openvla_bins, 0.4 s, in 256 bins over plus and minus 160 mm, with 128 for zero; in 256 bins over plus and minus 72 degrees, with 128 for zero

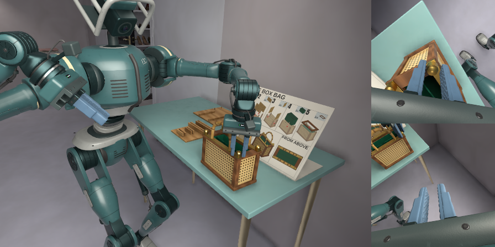R -190 -15 535, 68 64 36, 12 39 -91, 17. L 172 93 768, -2 91 41, -97 -11 20, 24. Base. Camera 1321, 2 -92 -40

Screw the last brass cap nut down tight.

128 128 128 128 128 128 38 128 128 128 128 124 126 1 128 128 128
